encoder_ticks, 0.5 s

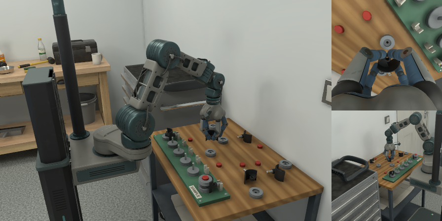R joints 60 -77 23 105 1 52 -77, 510 -38 95, 0 -1 -100, -5 100 -1, 33, tips 0 -14 158, 16 0 159, 0 37 158, -36 0 158. Torso joints 542. Base. Camera -38 -1086 714, 28 88 -39, 95 -31 -3
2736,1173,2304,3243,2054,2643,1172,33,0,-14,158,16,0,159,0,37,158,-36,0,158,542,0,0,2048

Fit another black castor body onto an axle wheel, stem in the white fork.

2745,1025,2199,3379,2050,2623,1778,18,0,-5,153,2,0,152,0,22,153,-25,0,155,541,0,0,2048
